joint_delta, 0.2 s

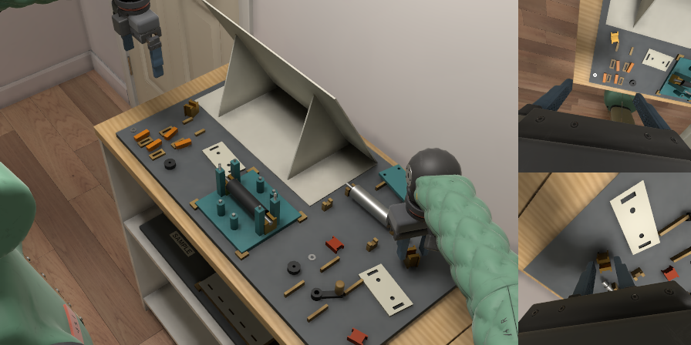R joints 118 42 -122 108 -74 73 -10, 749 -194 54, 0 -1 -100, -92 39 0, 34. L joints 113 79 -88 127 109 -107 54, 532 424 220, 0 0 -100, 5 -100 0, 110. Torso joints 490. Camera 109 -620 1033, 39 56 -73, 82 -57 -1

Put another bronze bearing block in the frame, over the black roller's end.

R494500499500495495502500
